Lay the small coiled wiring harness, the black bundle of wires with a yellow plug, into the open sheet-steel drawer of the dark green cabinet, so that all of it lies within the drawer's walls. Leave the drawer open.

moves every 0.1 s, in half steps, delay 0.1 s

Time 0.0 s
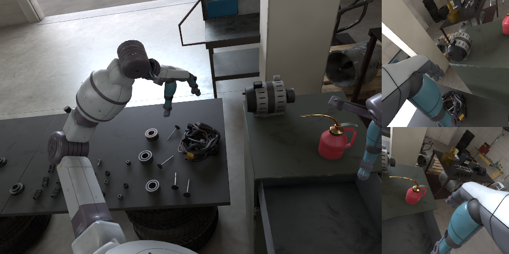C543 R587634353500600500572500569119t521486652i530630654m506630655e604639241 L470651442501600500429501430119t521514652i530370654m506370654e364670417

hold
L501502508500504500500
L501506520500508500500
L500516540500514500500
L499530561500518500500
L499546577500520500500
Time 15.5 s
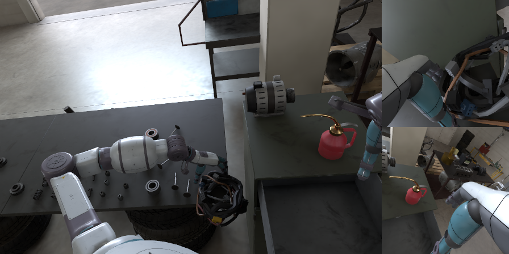C543 R587634353500600500572500569119t521486652i530630654m506630655e604639241 L485762441500600500405500469119t522514652i531374654m506370654e349693409

R500498500 L502498500i499497499
R500492500e501500506 L502492500e502492500
R498480498e502496510 L500480500e500484500
R498468498e502488512 L500466502502500500500e498476498
R498458498e500478514 L500458500e498474498
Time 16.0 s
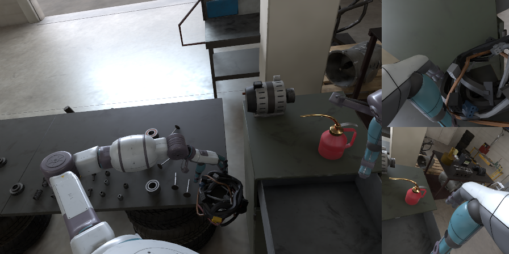C543 R587632352500600500572500569119t521486652i530630654m506630655e604639242 L485759442500600500405500469119t522514652i530374655m506370654e349691409

R498448500e498470514 L500450500e498470498
R498450500500500498500e496466512 L500450500e498468498
R498454500e497466506 L500454502e500468498
R500460500e497466504 L500458500e500466498
R500456500e496462501 L500458500e498464498
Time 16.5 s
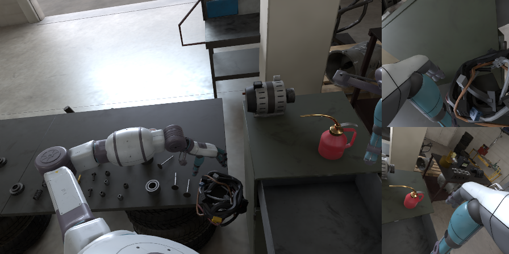C543 R587619352501600500572499569119t521486652i530630654m506630655e604631245 L485746442500600500405500469119t522514652i530374655m506370654e349684409

R500456500e495462503 L502456500e500466498
R500454500e496462501 L500454500e498466498
R500456500e496462501 L500456500e498466498
R500460500e496462499 L500458500e498466498
R500458500e496460499 L502458500e500466498
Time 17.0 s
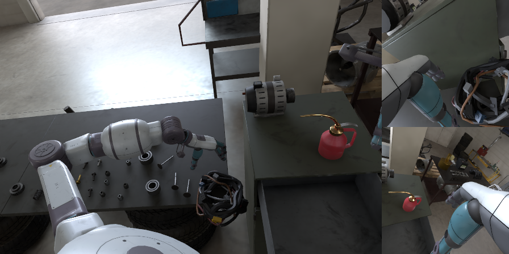C543 R587608352501600500572499569119t521486652i530630654m506630655e602621246 L485735442500600500405500469119t522514652i530374655m506370654e349675408

R500454500e494456497 L502456500e498462498
R498454498e494458497 L500454500e498462498
R498454498e494460499 L498454500500500498500e499466496
R498456500e494460499 L500456500e499468496
R500456500e494458497 L500458500e501466496
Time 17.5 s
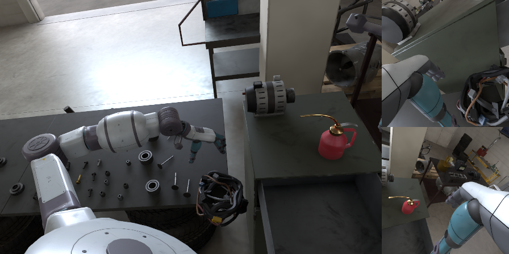C543 R587596352500600500572499569119t521486652i530630654m506630655e601610246 L485723442501600500405501469119t522514652i530374655m506370654e349666408

R500456500e493456495 L500456500e502464498
R502462500e493460495 L500462500e502468498
R500468502e495466495 L500468498e502474498
R502470502e495466495 L500470500e503476496
R503476505e495468493 L500474502500500502500e503476494
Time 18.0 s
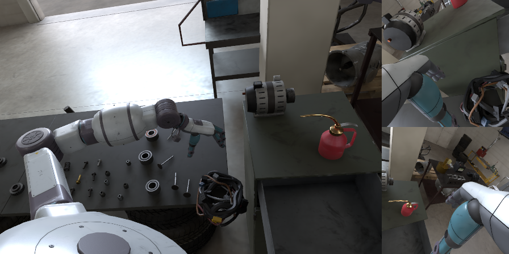C543 R587586352501600500572499569119t521486652i530630654m506630655e599600245 L485713441501600500405501469119t522514652i530374655m506370654e349658407

R505490505e497480493 L498490500e507486497
R503502505500500502500e500496498 L498502498500500502500e504498499
R504510503 L498508498e498510498
Le500504500
hold
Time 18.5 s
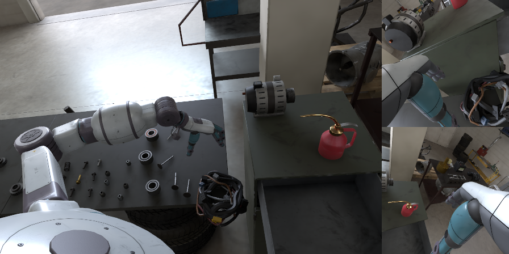C543 R588585353499600500572500569119t521486652i530630654m506630655e599597245 L485712441499600500405499469119t522514652i530374655m506370654e350655406

hold
hold
L500498500
hold
L500502502
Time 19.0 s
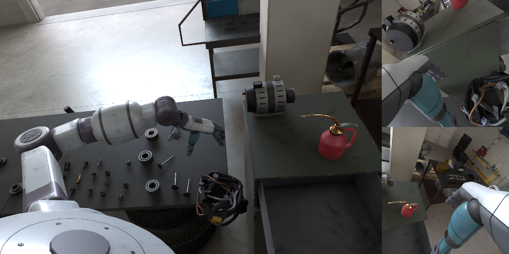C543 R587585352500600500572500569119t521486652i530630654m506630655e599596244 L485712441499600500405499469119t522514652i530374655m506370654e350655406

R500498500 L500504502502500500500
L500506502504500501500
L500506500504500499500
L500506502504500499500e495510495
L500508502506500499500
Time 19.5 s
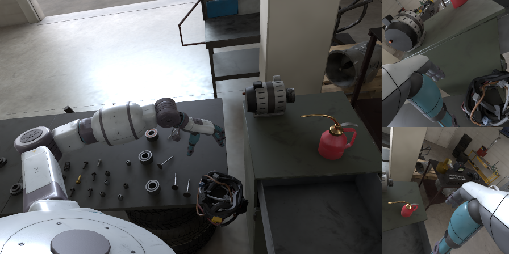C543 R587584353500600500572500569119t521486652i530630654m506630655e599596244 L485713442500600502405500469119t522514652i530374655m506370654e349655406

L500512502506502499500
L499512504508502499500
L497512504508502499500e497510495
L498514502508500499500e499512496
L497516504508500499500e495516493
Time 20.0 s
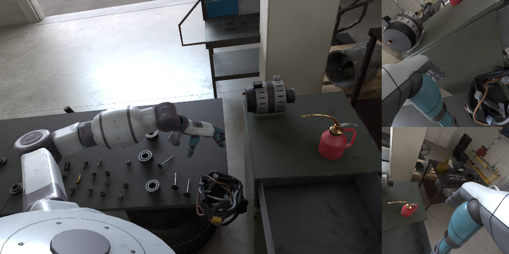C543 R587585353500600500572500569119t521486652i530630654m506630655e599596244 L484716443500600508405503470119t522514652i530374655m506370654e349657405

L499514506510502499500e497510495
L497516504510502499500e493512493
L498516502512502498500e493510493
L496516501512502498500e491512491
L495516503512502498500e493508493
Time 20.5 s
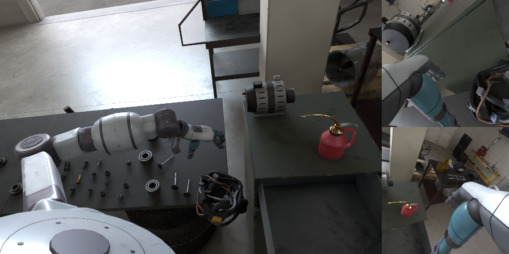C543 R587584353500600500572500569119t521486652i530630654m506630655e599596244 L484720444501598518404506472119t522514652i530374655m506370654e347661403

L495516503512502498500e491512491
L495516503512502500500e489514490
L496516501514504498500e491510491
L494516501514504498500e488512488
L492516499514504498500e488510488
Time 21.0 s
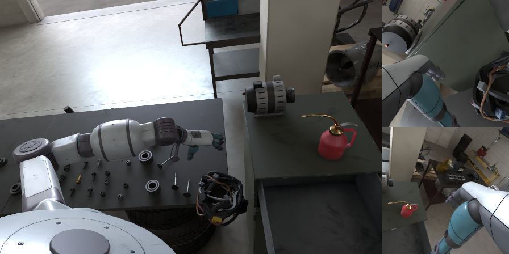C543 R587585353500600500572500569119t521486652i530630654m506630655e599596244 L483725446503596529404511475119t522514652i530374655m506370654e345663401

L494512501514504498500e488512488
L492514499514504498500e488512486
L492514499516504498500e486512486
L490510499516506498500e484506485
L491512495516506498500e484510485
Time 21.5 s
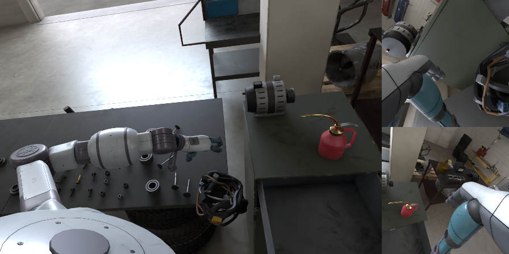C543 R587584353500600500572500569119t521486652i530630654m506630655e598596244 L481728446506591541403515480119t522514652i530374655m506370654e341666397

L490508497516506498500e484510483
L491510495516506498500e484510483
L489508494516506498500e482506483
L487508492516506498500e483506481
L487504492516508498500e483504481
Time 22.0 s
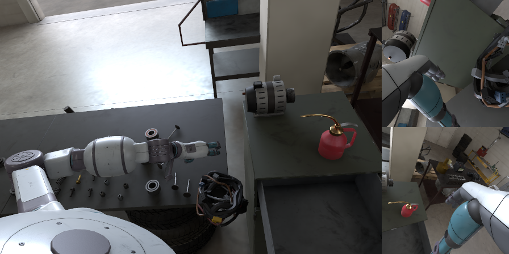C543 R587585353500600500572500569119t521486652i530630654m506630655e599596244 L478730445510584553403519488119t522514652i530374655m506370654e337668393

L489504490516508500500
L488506488516508500500
L487500490516508500500
L486502488516508500500
L486502486516510500500e481500481
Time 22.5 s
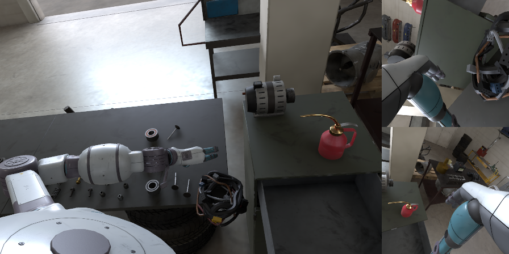C543 R587584353500600500572500569119t521486652i530630654m506630655e599596244 L475730443514576564402520498119t522514652i530374655m506370654e332669389

L486500484516510500500e483498481
L488500486516510500500e482494483
L488498484516510500500e482492483
L487500482514510502500e484494483
L487498482514510502500e484494483
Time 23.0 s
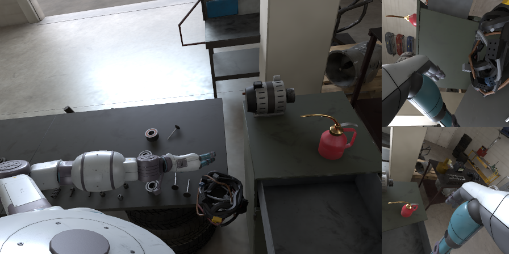C543 R587584353500600500572500569119t521486652i530630654m506630655e599596244 L472730439520566572402519510119t522514652i530374655m506370654e328668384

L488500484514508502500e482492485
L489498482514510502500e484490485
L489496480514510502500e486490486
L489498480512510504500e486492486
L489498482512510504500e488488488
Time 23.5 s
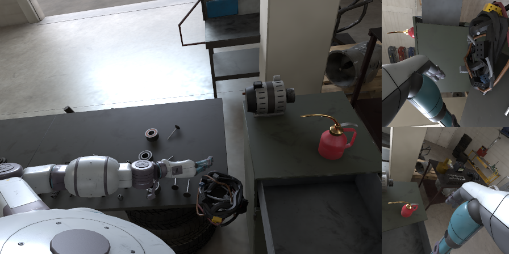C543 R587585353500600500572500569119t521486652i530630654m506630655e599596244 L469729435526558578403515521119t522514652i530374655m506370654e323666380

L490496482512510502500e488486488
L491500480512510502500e487486490
L490498482512508504500e489490490
L490498482510508503500e489488490
L492496483510508503500e489488490
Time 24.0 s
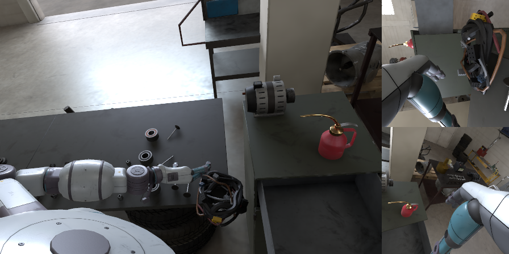C543 R587585353500600500572500569119t521486652i530630654m506630655e599596244 L467728430531550581405510530119t522514652i530374655m506370654e320663377

L492498483508510503500e493486493
L492500485508508503500e493490493
L494498487508508503500e493490493
L496498487508506503500e493490495
L494500487506506503500e497492495
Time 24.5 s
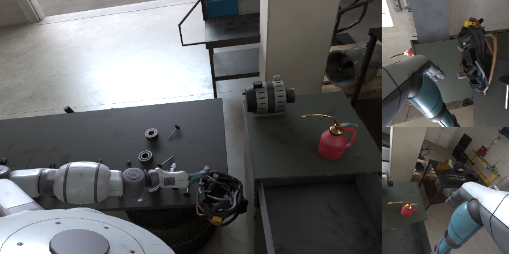C543 R587584353500600500572500569119t521486652i530630654m506630655e599596244 L465727426536545582408505538119t522514652i530374655m506370654e318660375

L496498487506506503500e495492495
L496500489504506501500e495492495
L495500491504504501500e497494495
L495502491504504503500
L499496494
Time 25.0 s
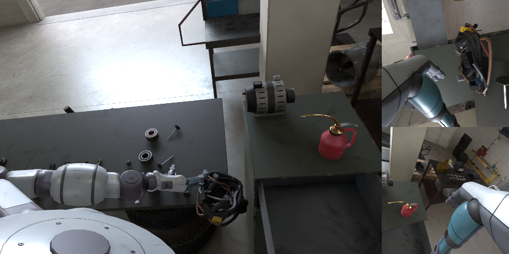C543 R587585353500600500572500569119t521486652i530630654m506630655e599596244 L464727423539542582409501542119t522514652i530374655m506370654e316658373

L499500494502502500500
L498500498502502500500
hold
L500500500
hold
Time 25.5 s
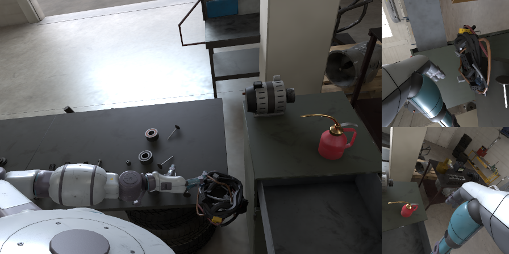C543 R587584353500600500572500569119t521486652i530630654m506630655e599596244 L464727422540541582410500544119t522514652i530374655m506370654e316658373

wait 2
L498498500502502500500
L498496500506504501500
L496492499512506502500
L496490499516510500500
L492488499522512501500
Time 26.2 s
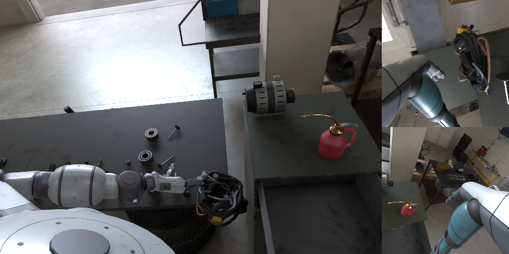C543 R587584353500600500572500569119t521486652i530630654m506630655e599596244 L463726422542537583412496547119t522514652i530374655m506370654e315658371

L490486497526516502500
L489484494530518504500
L487486492536520505500
L485488490539520508500
L484490487543522508500
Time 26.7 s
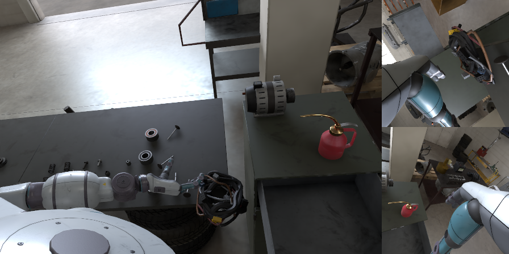C543 R587584353500600500572500569119t521486652i530630654m506630655e599596244 L461721421554517582420479557119t522514652i530374655m506370654e310664361

L482492483545522511500
L481500479549524511500
L481504475551524514500
L482512473550524516500
L482518471550524520500e499556423
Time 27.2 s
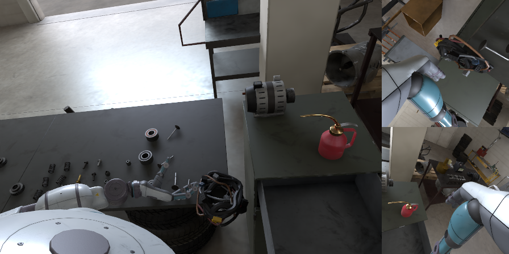C543 R587584352500600500572500569119t521486652i530630654m506630655e599596244 L457720415570491571436447556119t522514652i530374655m506370654e306679342

L482526469549524522500e506562420
L485532467547522521500e512564419
L485538465545522521500e516560421
L487544466543522523500e521560424
L487548466541522524500e525558429
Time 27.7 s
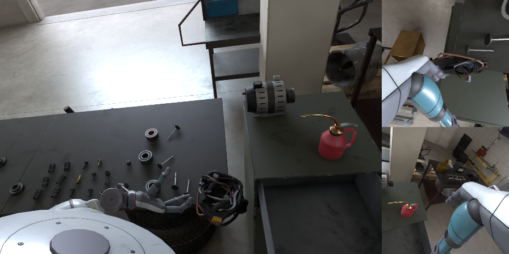C543 R587584352500600500572500569119t521486652i530630654m506630655e598596244 L453728406585480548460416537119t522514652i530374655m506370654e308694321

L489548468537520524500e528554433
L489552468533518525500e530550436
L492550471529518523500e531548440
L492548473525516522500e532542448
L494544475521514519500e531538454
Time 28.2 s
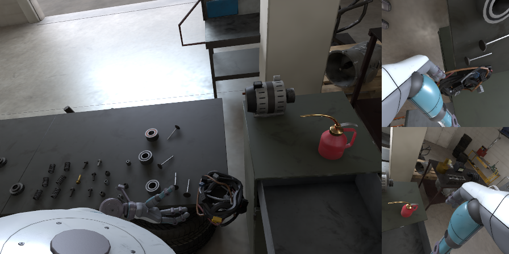C543 R587584352500600500572500569119t521486652i530630654m506630655e599596244 L451741396595488527483402514119t522514652i530374655m506370654e316708303

L495540477518514517500e530534460
L497534479514512514500e527528466
L496528483510508512500e522522473
L496522487507506509500e519518481
L497514491505504507500e512512488
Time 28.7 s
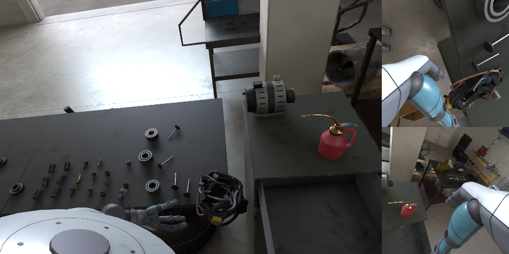C543 R587585353500600500572500569119t521486652i530630654m506630655e599596244 L450751390599498516497400502119t522514652i530374655m506370654e323716293

L500506498e507506495
L500504498500502502500e502502500
hold
hold
hold
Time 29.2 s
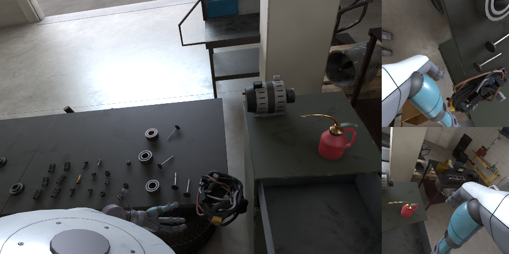C543 R587584353500600500572500569119t521486652i530630654m506630655e599596244 L450752390599500514500400500119t522514652i530374655m506370654e325718291

L511508506501498496500i500498499
L525516512501498492500t500496501i500501500m500502500
L542522516501500490500t500499500i500497499
L554522520501500490500t500499500m500502500
L562518521501500492500
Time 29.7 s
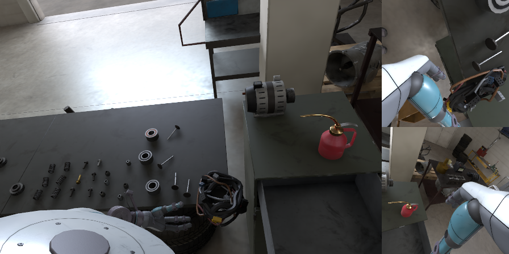C543 R587584352500600500572500569119t521486652i530630654m506630655e599596244 L456755392599494514494400499117t522511652i530377656m506371654e328722293

L562514517501500494500i500497499m500501500
L556510514
L553508512500500498500t500498501m500502500
L551504512i500499499m500503500
L549504511t500496501i500498499m500502500
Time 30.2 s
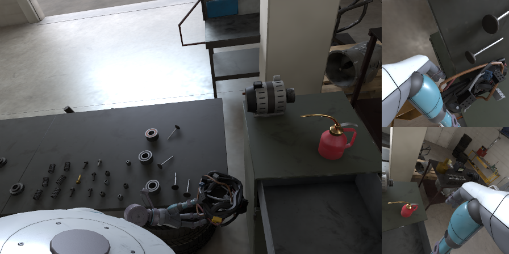C543 R587584352500600500572500569119t521486652i530630654m506630655e599596244 L471758396598490514490401499116t522511653i530376655m506373654e338732300

L547502511i500500499m500503500
L543500510t500496500m500504500
L537500508m500504500
L530500504t500496500i501497498m500505500e528520504
L526500504t500498500i500493498m500501500e526518502
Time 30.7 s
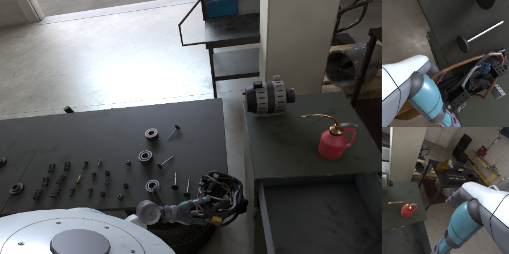C543 R587584353500600500572500569119t521486652i530630654m506630655e599596244 L481759399598490514490401499104t522505653i529382657m506379654e346738306

L521498505t500495501i500495499m500501500e521514505
L516498504t500493501i500499499m500502500e511506508
Lt500493501i500501500m500503500e504502503
Lt500494500i500503500m500503500
Lt500494500i500503500m500503500
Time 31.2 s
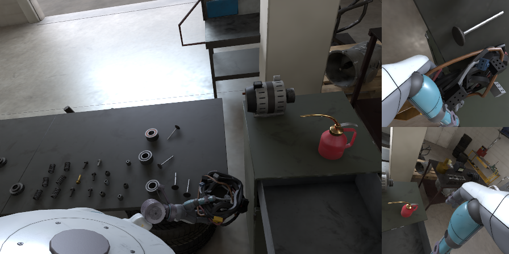C543 R587584353500600500572500569119t521486652i530630654m506630655e599596244 L485758400598490514490401499095t522497655i529380656m506382654e351741307

Lt499506498i500496498
Lt499504498i500498498m500504500
Lt500500499i500501499m500505500
Lt500495500i500505500m500505500
Lt500493500i500506500m500505500
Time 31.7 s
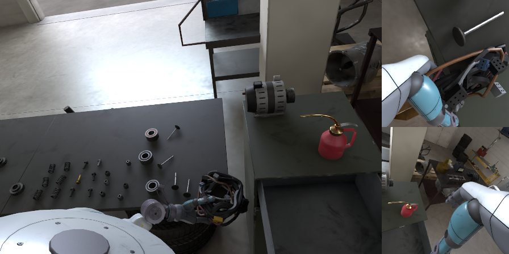C543 R587584353500600500572500569119t521486652i530630654m506630655e599596244 L485758399598490514490401499091t522496653i529381654m506388654e351741307

Lt500494500i500505500m500505500
Lt500495500i500505500m499500500
Lt500495500i500506500m500499500
Lt500496500i501505500
Lt500496500i501505500
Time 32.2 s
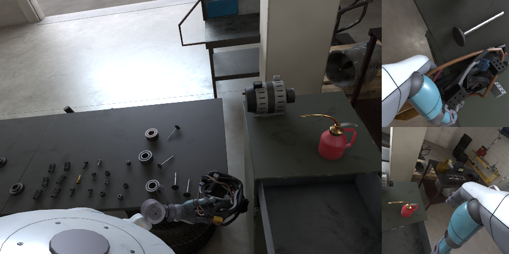C543 R587584353500600500572500569119t521486652i530630654m506630655e599596244 L485759399598490514490401499077t522487653i529390654m506390654e351741307

Lt500496500i500501500
hold
Lt500497500
Lt500496500i500505500m500502500
Lt501486499i500512500m500506500
Lt501477497i500518500m500509499
Lt502476496i500518499m500509499
Lt502475496i500519499m500510499
hold
Lm500509499
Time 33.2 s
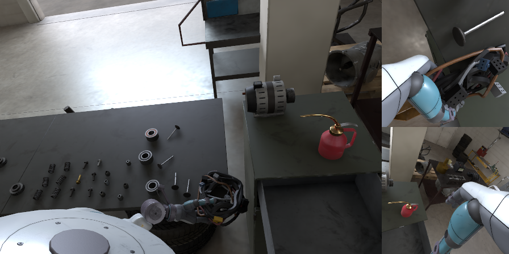C543 R587584353500600500572500569119t521486652i530630654m506630655e599596244 L485759399598490514490400499069t521482653i530393655m506392654e351741307

hold
L500498500
L498486500500500498500
L498472500
L498454500500502498500
L498442500498504500500t500478496i500522499m500511499
L494424497493506503500
L491406493491508505500t495480496
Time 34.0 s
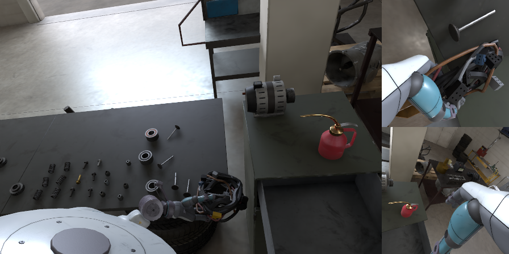C543 R588584353500600500572500569119t521486652i530630654m506630655e599596244 L485752399599491514490400501067t526478653i529389654m505391654e349740310

L487398490487512506500
L485402490485514506500t493482496i501523499m501507499
L487418490487512506500
L491438491491510505500t492482496e490482551
L495466493498508502500t491482496i502525499
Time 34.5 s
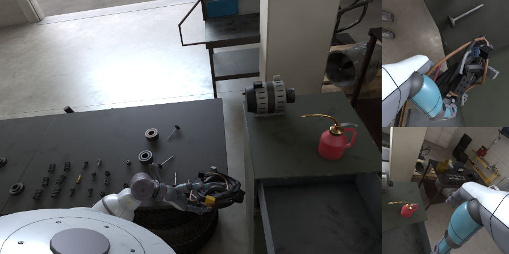C543 R587584353500600500572500569119t521486652i530630654m506630655e599596244 L482730397600499506498401516065t527477653i528388654m506394655e343733328

L500484498502504498500
hold
hold
L497476495505502497500t491483496i502524499
L496452489504504499500
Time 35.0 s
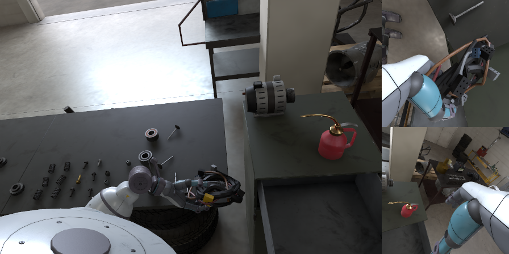C543 R588584353500600500572500569119t521486652i530630654m506630655e599596244 L481726396600501503501402519065t525476653i529388654m506393655e342732332

L497426481499508504500
L500412476490514511500
L502404476483518516500
L503402478481520519500
L510400473481520521500
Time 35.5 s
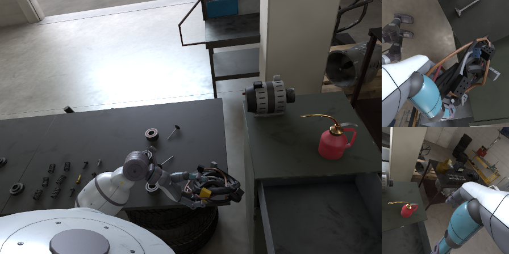C543 R587584353500600500572500569119t521486652i530630654m506630655e599596244 L481709391599509494510404527065t523476653i530388654m506393655e341724349

L515396468481518521500e533420642
L521396465483514518500t493483496i501526499e541420630
L526400461486510514500e544422614
L528410462490506511500e538422595
L530422464493504505500i500527499m500509499e529420579
